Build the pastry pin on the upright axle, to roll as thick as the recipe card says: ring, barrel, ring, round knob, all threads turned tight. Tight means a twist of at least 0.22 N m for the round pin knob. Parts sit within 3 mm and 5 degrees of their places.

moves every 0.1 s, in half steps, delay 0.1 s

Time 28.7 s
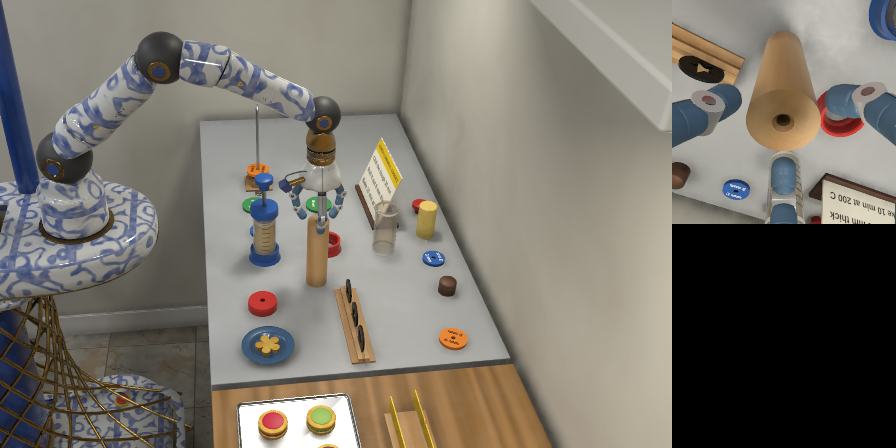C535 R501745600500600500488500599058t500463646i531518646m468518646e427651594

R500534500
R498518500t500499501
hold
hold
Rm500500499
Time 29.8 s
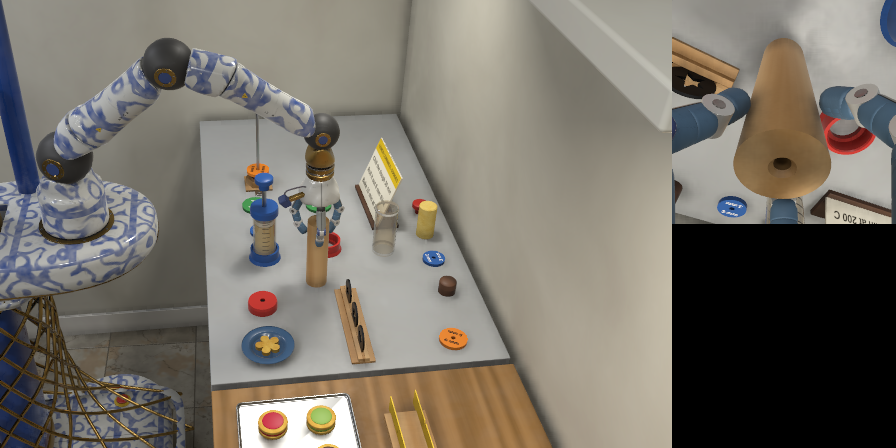C535 R501752600500600500488500599048t500469647i528516647m473516647e429653593

Rt500500499i496497500m500500499
Rt500503499i496498499m505497498
Rt500509497i490494496m512493496
Rt500514495i485491493m518490493
Rt500515495i484491493m518489493
Ri484491493
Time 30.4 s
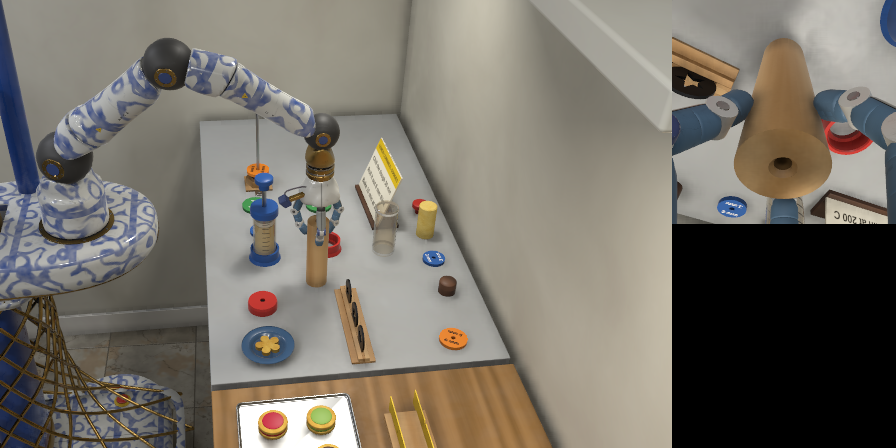C535 R501752600500600500488500599042t500471647i525514647m475515646e429654593

hold
hold
R500476502
R499448506
R493424515
R487412530
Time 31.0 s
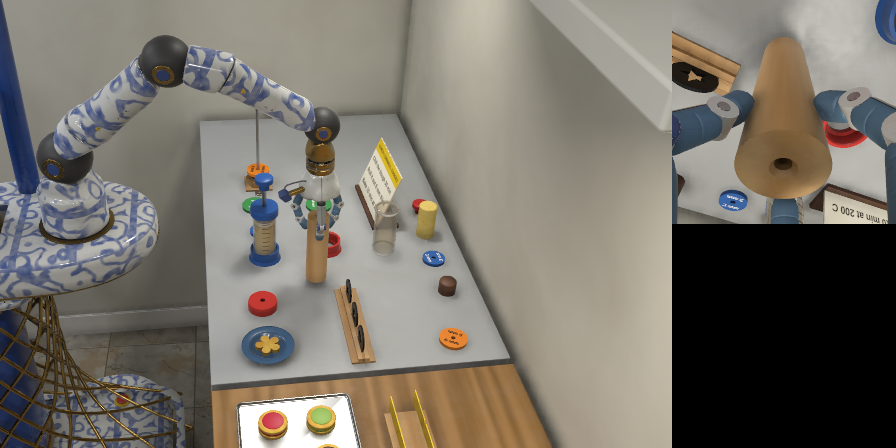C535 R501747600500600500488500599042t500471646i525515646m475515647e427652594

R482412546
R476418559
R473426568
R470432574i484490493m516488492
R469438580500502500500
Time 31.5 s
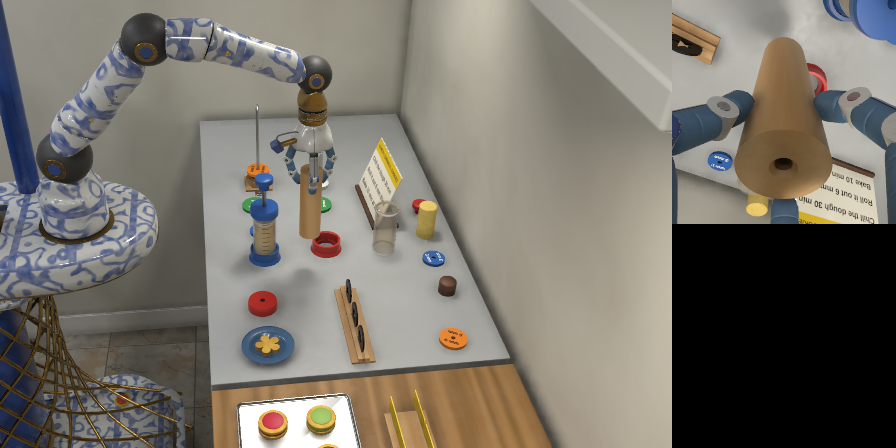C535 R496725613500600500488500599042t500471646i525515646m475515647e418643600

R466444582
R466448584
R466452586
R465454588
R463456587
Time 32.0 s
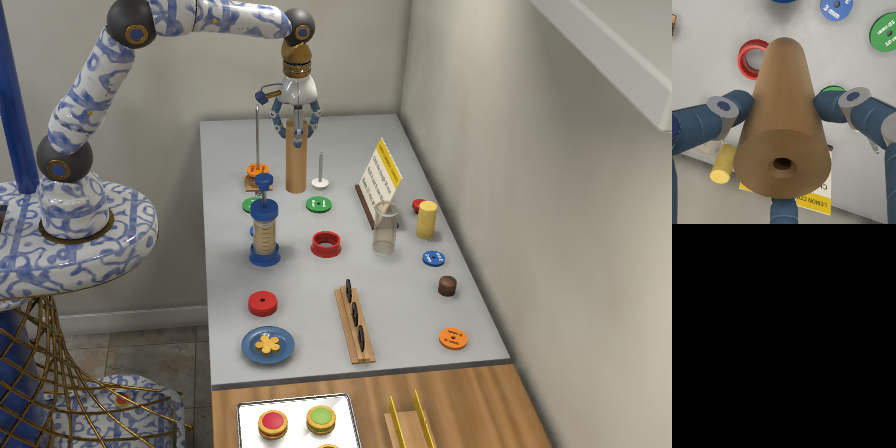C535 R487710636501600500489500599042t500471646i524514646m475515647e411639607

R463458587
R465460590
R465462592
R463464591
R463466591
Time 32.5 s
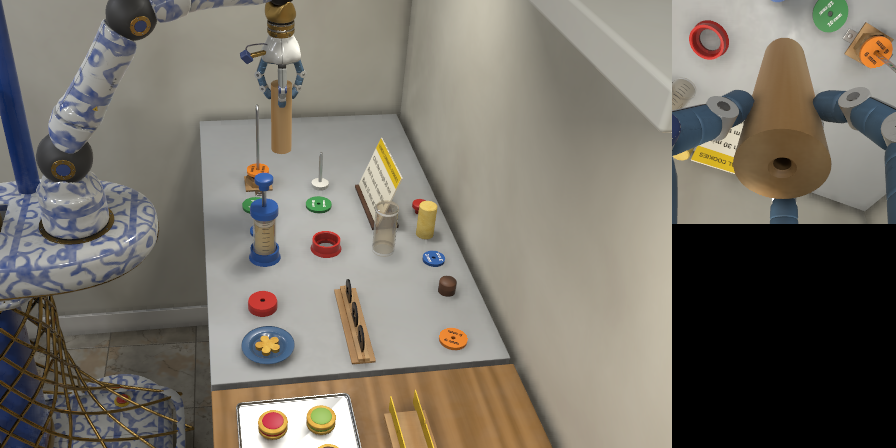C535 R477699660501600499489501599042t500471647i524514646m475514646e409639616

R463468591
R465470588
R466476582
R473484565
R483492544
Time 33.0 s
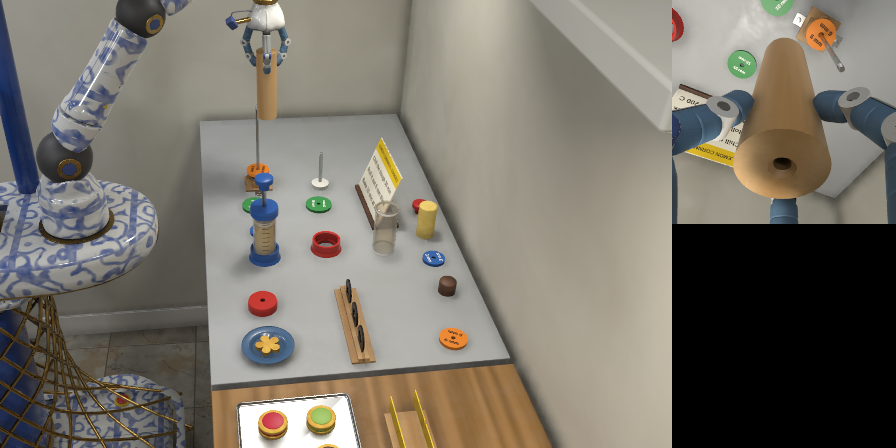C535 R467691685500600499489501599042t500471647i524514646m475514646e411643628

R493498521
R497498506
hold
hold
R493500515
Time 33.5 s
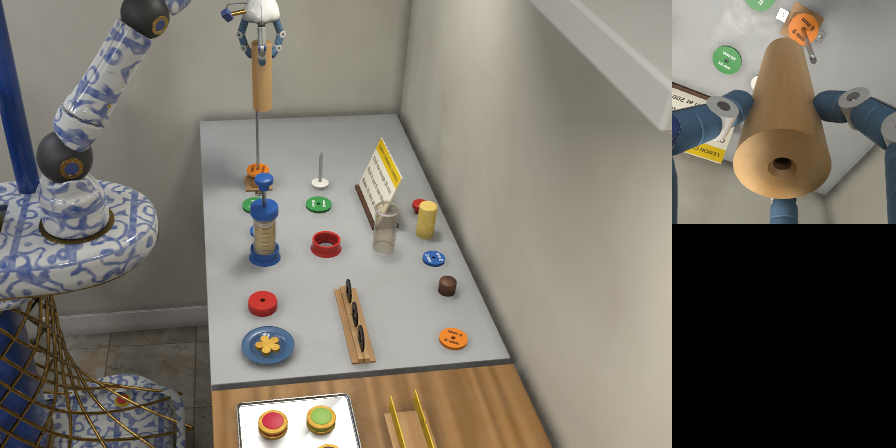C535 R464690691500600500489500599042t500471647i524514646m475514646e411645632

R487502530
R482504536502500500500
R483504532i485489493m516488493
R489510520
R496516510
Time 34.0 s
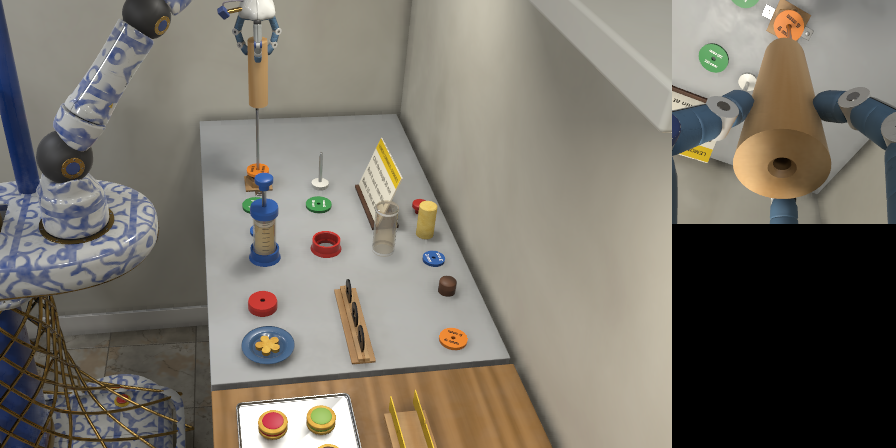C535 R461691697500600500489500599042t500471647i525514646m475514646e411647636

R500516502
R500514500
hold
hold
hold
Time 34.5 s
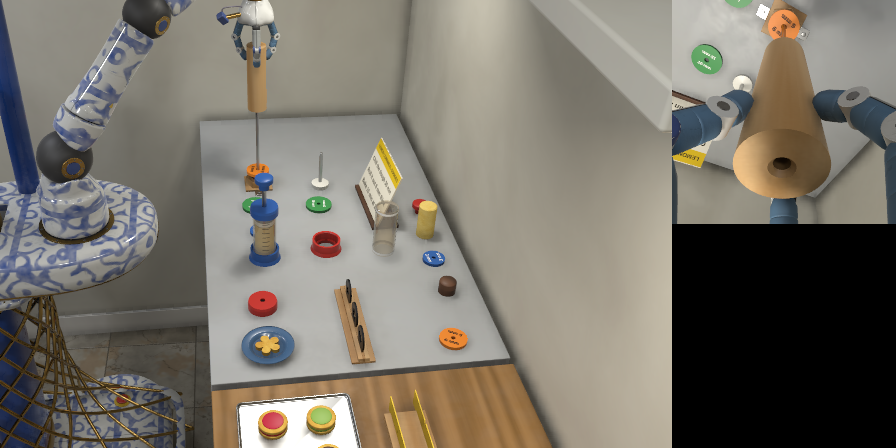C535 R460695699500600500489500599042t500471647i525514646m475514647e411647636

R498498498
hold
R500510500
R500532500
R500554500
R500568500
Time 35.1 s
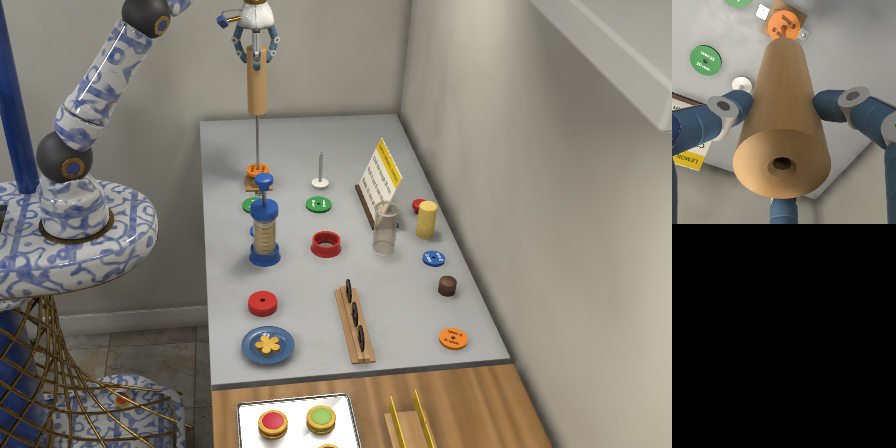C535 R460698699500600500489500599042t500471647i525514646m475514647e411646635

R500578500500500500500
R498582498
R498582498
R498582500
R500580500
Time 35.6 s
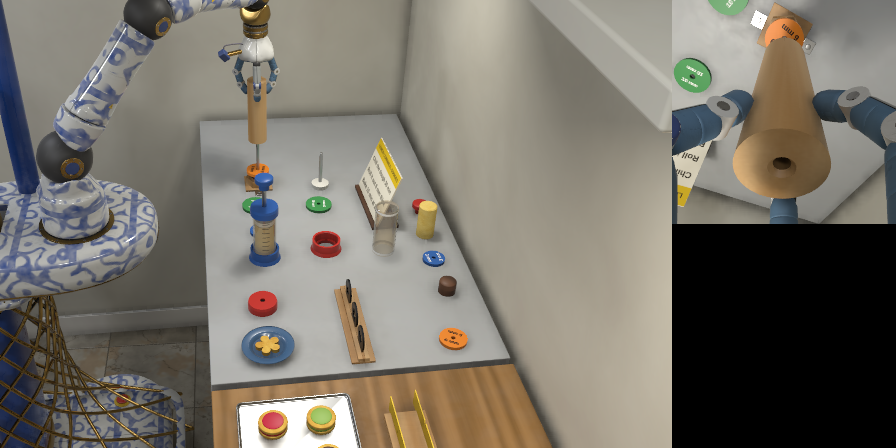C535 R460720699500600500489500599042t500471647i525514646m475514647e413647634

R500578500
R500564500
R498546500500500500500
R498526498
R500510500m515487493
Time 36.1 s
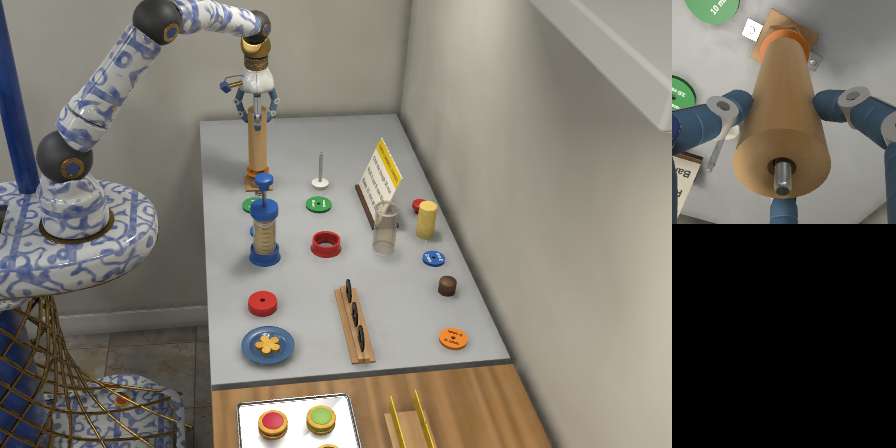C535 R460739699500600500489500599042t500471647i525514646m475514647e416650636

hold
hold
R500500498
R500498500
hold
hold
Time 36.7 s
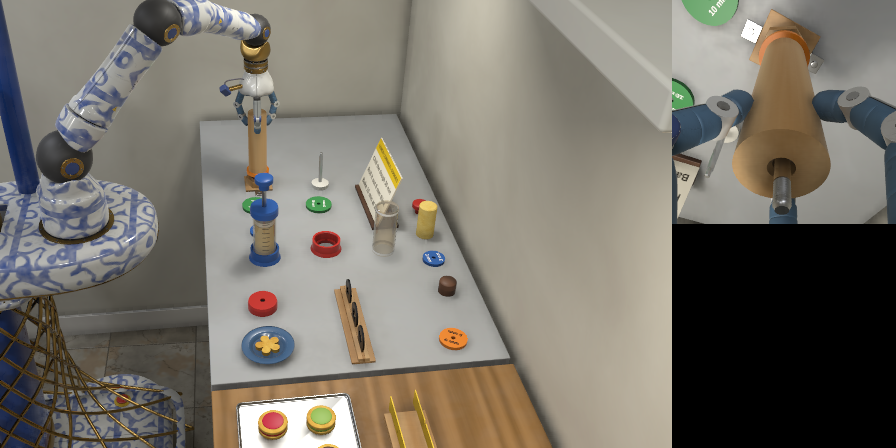C535 R460740699500600500489500599042t500471647i524514646m475514647e416651636

hold
R500500498t500513495i487491494m514489494
R500498498t500506498i494496498m506495498
R500484498t500499500i501500500m500500501
R500462500i501501500m499501500
R498434500t500499500i501501500m499501500
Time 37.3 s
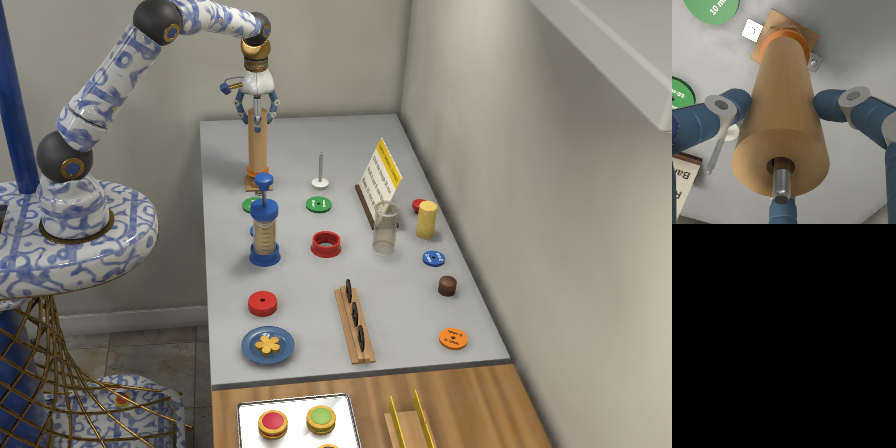C535 R460738699500600500489500599044t500469647i526514647m473514647e416650636

R498418500t500498500i501501500m498501499
R500426500t500496500i503501500m497502500
R500446500t500491500i508505500m492505500
R500472500t500490500i511506500m490506500
R500492500
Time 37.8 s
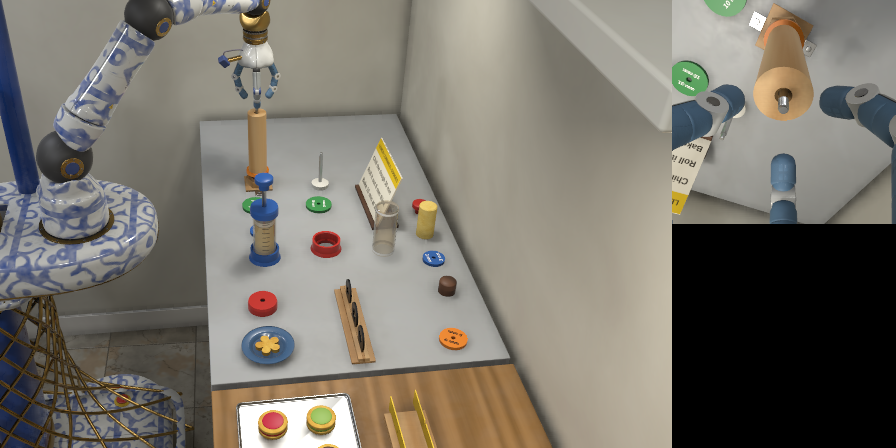C535 R460721699500600500489500599057t500462647i531518647m468518647e413647634

hold
hold
hold
B504499494
B510498483
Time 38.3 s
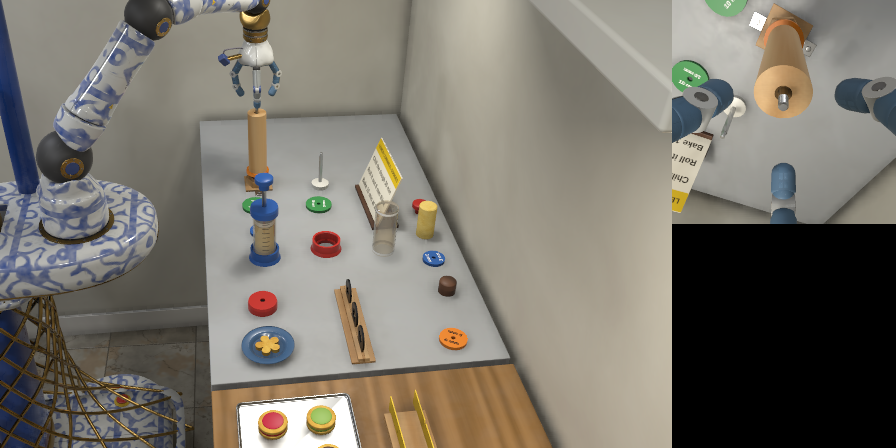C535 R460720699500600500489500599071t500457647i538521647m462521647e413647634

B518497470
B524495459
B530493450
B535492442
B538491436
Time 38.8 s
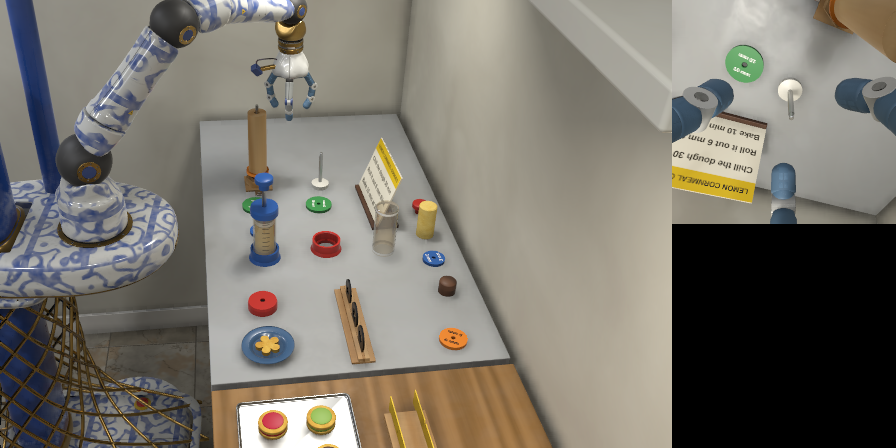C535 R486720682500600500503500600071t500457647i538521647m462521647e427647626

B540490432
B542490430
B542490430
B539490433
B536491438
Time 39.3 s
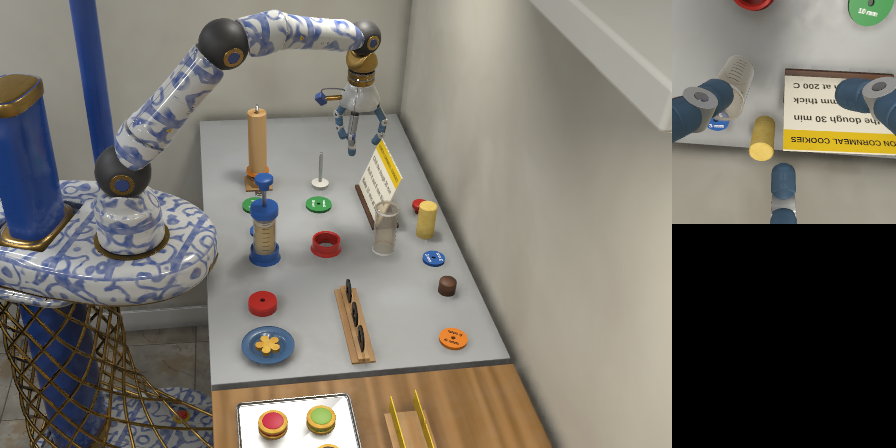C535 R525721642500600500529500596071t500457647i538521647m462521647e454647604

B533493445
B528494454
B521495464
B514497475
B508499488
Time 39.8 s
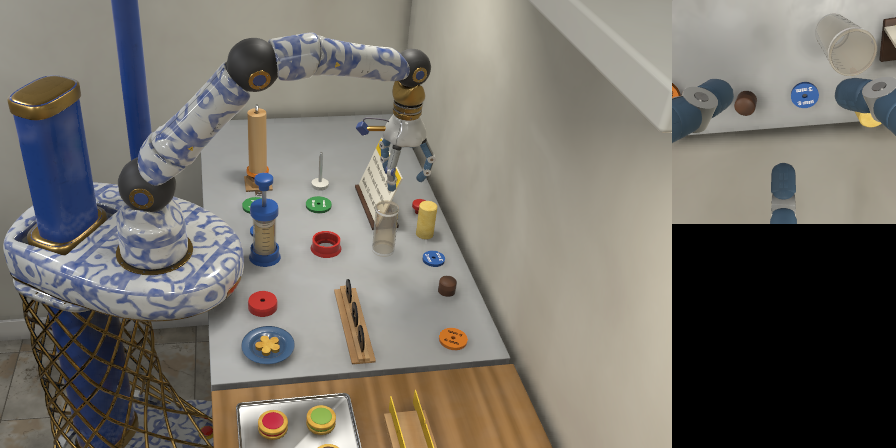C535 R545721609500600500546500589071t500457647i538521647m462521647e469647582

hold
R498498502
hold
hold
R502500498
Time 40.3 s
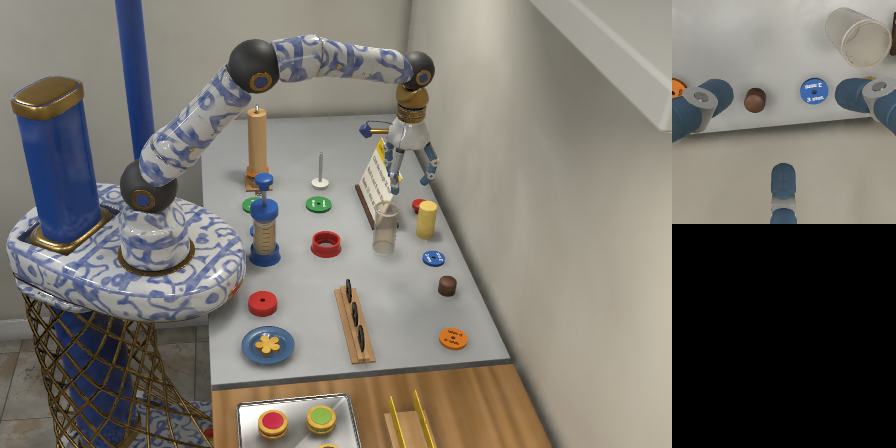C535 R546720607500600500547500588071t500457647i538521647m462521647e471647580

R506498489
R512502476
R521522459
R529544446500498500500
R535560437
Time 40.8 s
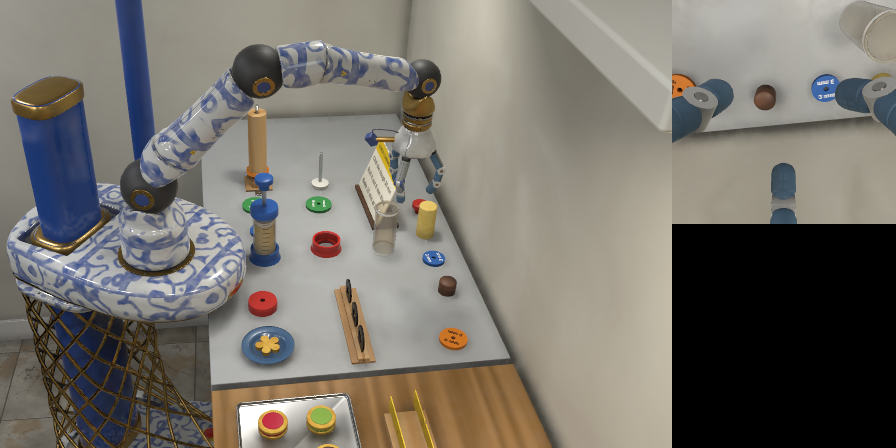C535 R550724600500600500546500589071t500457647i538521647m462521647e473648578

R537566435500496500500
R537568435
R535570435500498498500
R535572437498496498500
R535572437
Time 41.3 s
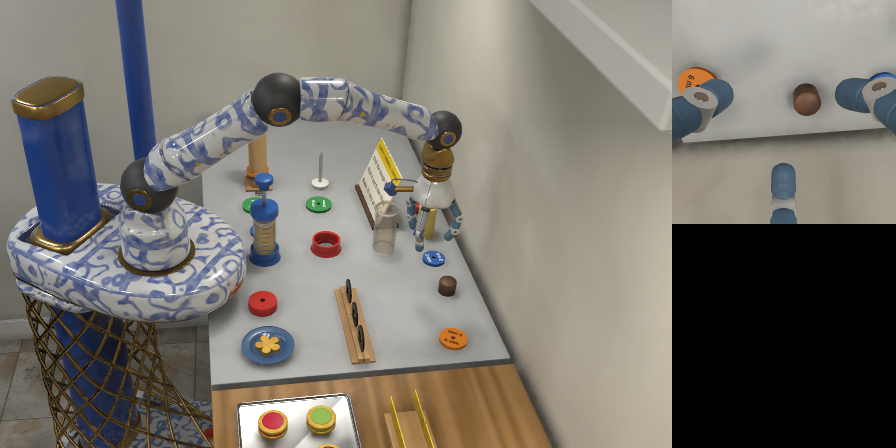C535 R560742583500600500544500590071t500457647i538521647m462521647e482658571

R535572437500498498500
R535572437500496498500
R534574439
R534574439498498500500
R532574442
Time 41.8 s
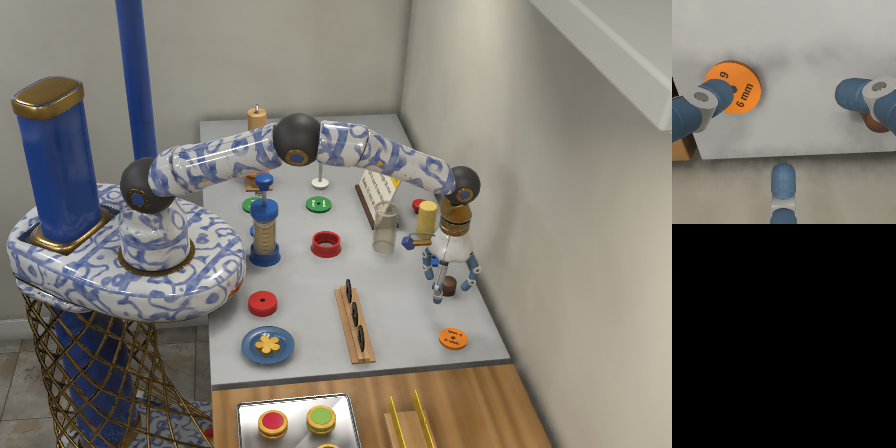C535 R570762566500600500541500591071t500457647i538521647m462522647e491674564

R529570448500498498500
R521556459
R514538474
R508520489
R503506496
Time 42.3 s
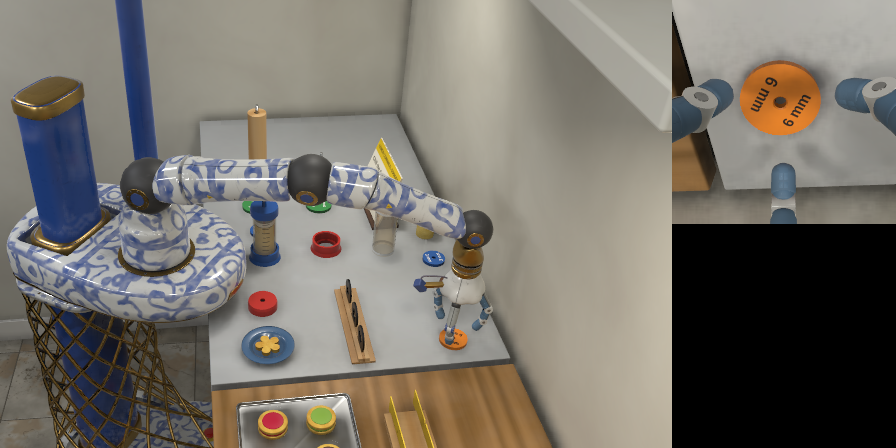C535 R576777555500600501540500592071t500457647i538521647m462522647e497693560

hold
hold
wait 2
R500502502
R500506502
R498510500
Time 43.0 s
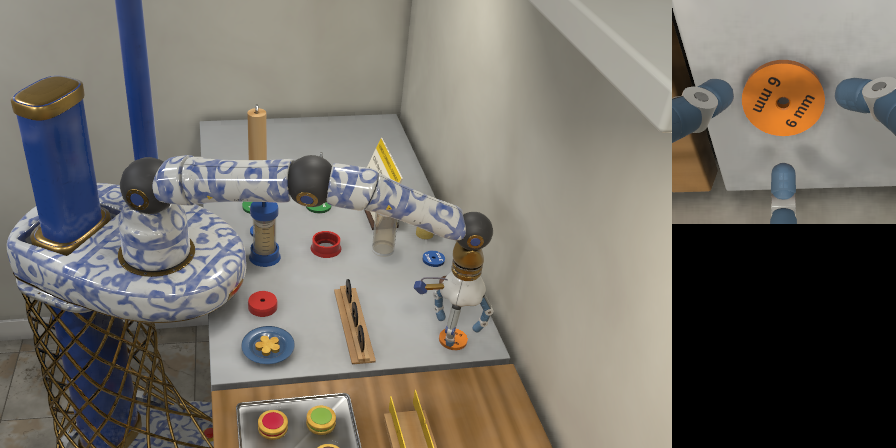C535 R576778555500600500540500592071t500457647i538521647m462522647e498694560

R498510500
R498510500
R498510500
R498510500
R500508500
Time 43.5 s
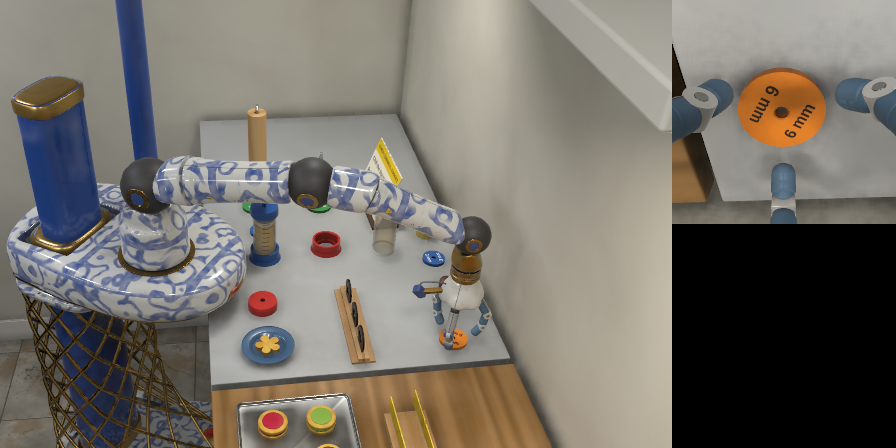C535 R576781555500600500540500592071t500457647i538521647m462522647e498695560

R500508500
R500510500
R500510500
R500508500
R500508500
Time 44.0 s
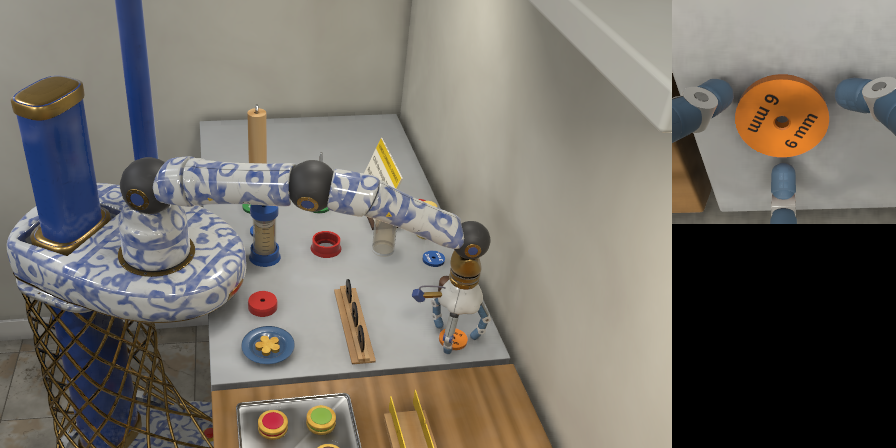C535 R576784555500600500540500592071t500457647i538521647m462521647e498697560

R500500500
hold
hold
hold
hold
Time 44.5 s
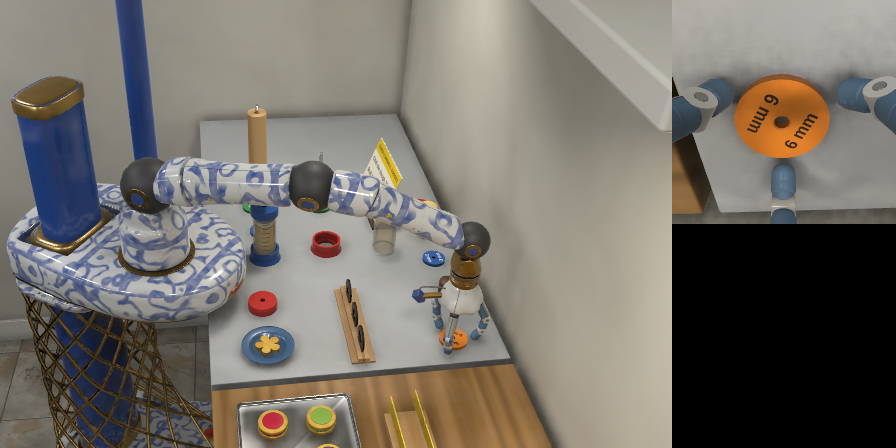C535 R576784555500600500540500592071t500457647i538521647m462521647e498697560

Ri500501500
Rm501501500
R498502500
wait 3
R500502500t500505500i496497500m504497500
hold
Rt500506500m504497500
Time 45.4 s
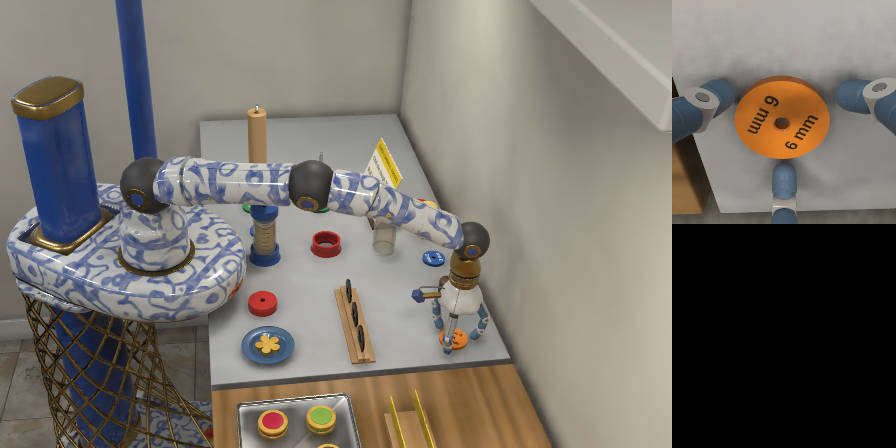C535 R576784555500600500540499592068t500459647i536521646m463521647e498697560

Rt500506500i496498500m505497500
Rt500506500i496498500
Rt500506500i496498500m505497500
Rt500503500i496498500m501499500
Rt500503499i497498499m503498499
Rt500506498i494496498m507496498
hold
Ri495497499
Rm506496499
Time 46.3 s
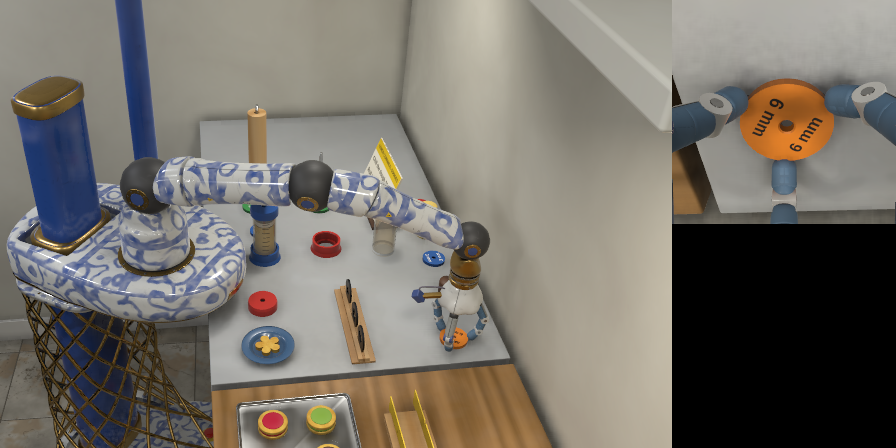C535 R576784555500600500540500592055t500467647i531518646m468519646e498697560

R500500502
R495484505
R490464515
R474448534
R456442556
R446442570
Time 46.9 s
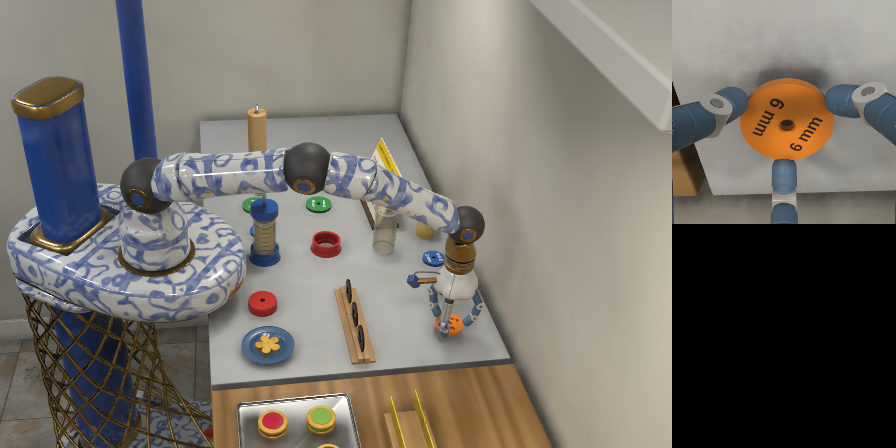C535 R572776560501600500540500592055t500467647i532519646m468519647e496687560

R441444576
R441448577
R438450579
R438452581
R438454581502498502500
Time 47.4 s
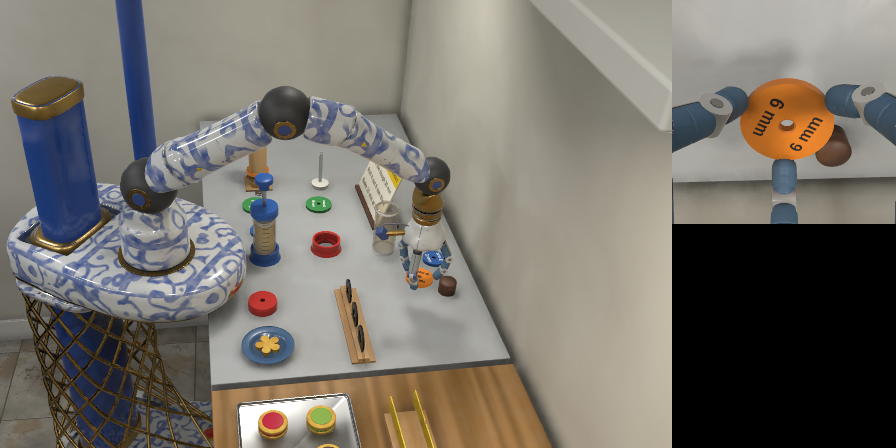C535 R555761580501600500540500592055t500467647i532519646m468519647e485663567

R438456581
R438456583
R436456583
R436458583
R438460583
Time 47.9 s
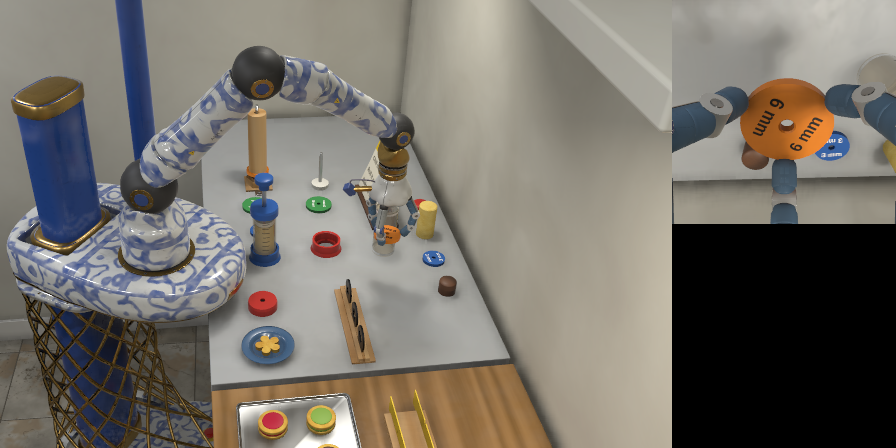C535 R538750603501600500539500592055t500467647i532519646m468519647e472648576

R438462583
R436464583
R436464583
R436466583
R436466585
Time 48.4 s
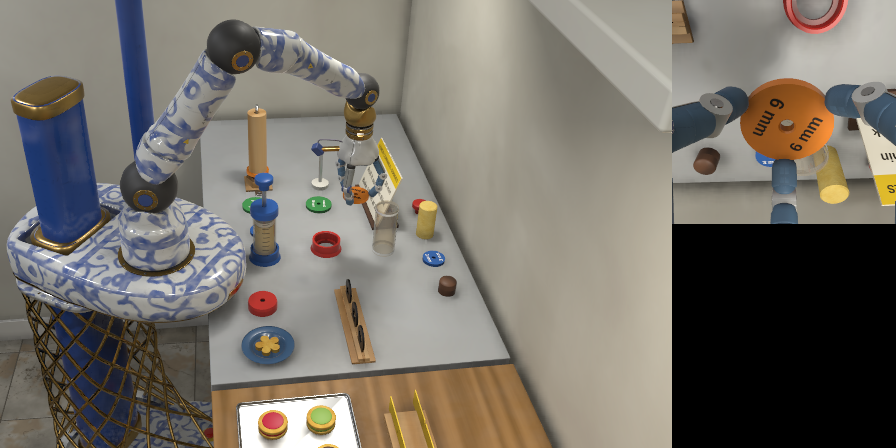C535 R520740625501600500539500592055t500467647i532519646m468519647e461640585

R436466585
R434468582
R434472582
R436472585
R436472585
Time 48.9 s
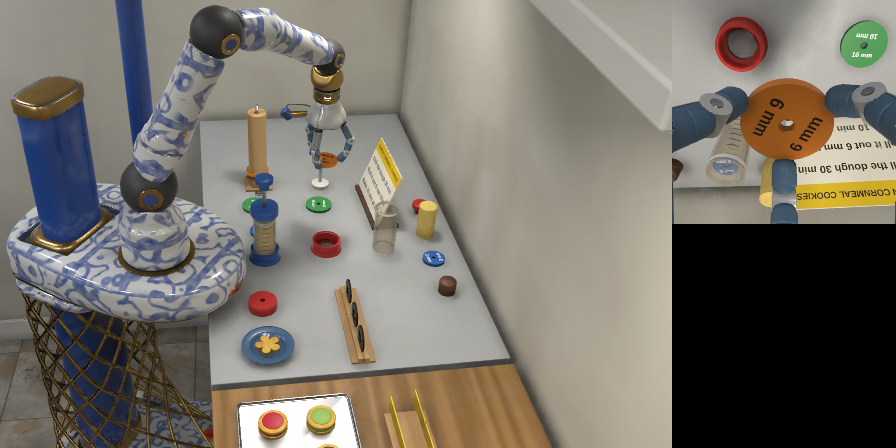C535 R502731648500600500539500592055t500467647i532519646m468519647e452636592

R436472585
R434476584
R434478584
R434478584
R433480586
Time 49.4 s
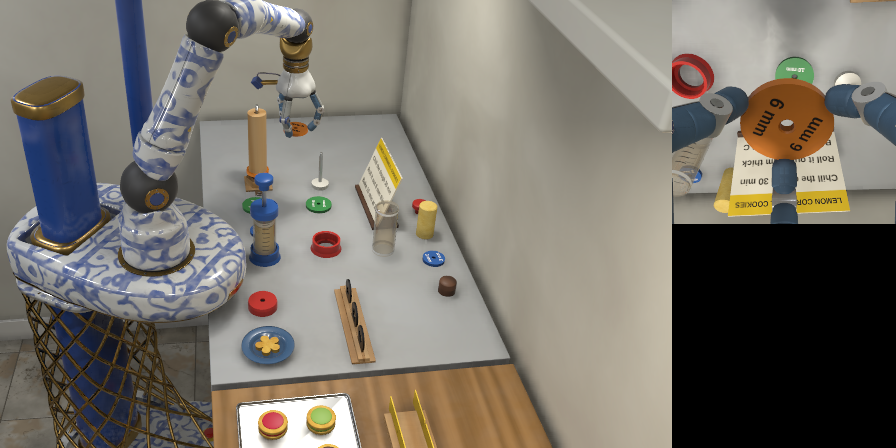C535 R484724671500600500539500592055t500467647i532519646m468519647e449637601

R436484585
R438488579
R452494561
R467500543
R482500521
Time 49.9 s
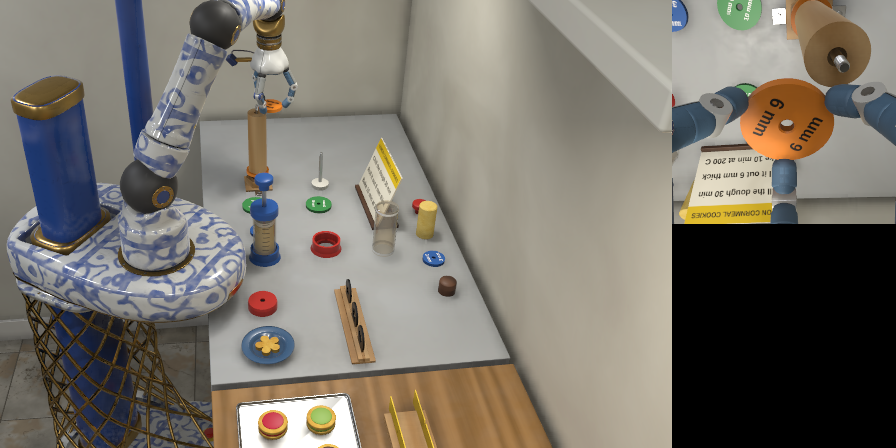C535 R468721691500600499539500592055t500467647i532519646m468519647e449642613

hold
hold
hold
R484502512
R468504523
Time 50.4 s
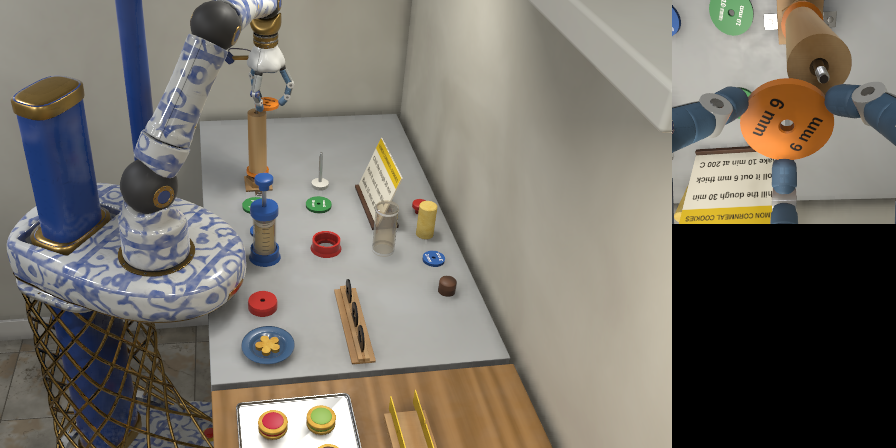C535 R467721693500600500539500592055t500467647i532519646m468519647e449643615

R468506525
R475508518
R486506510
hold
hold
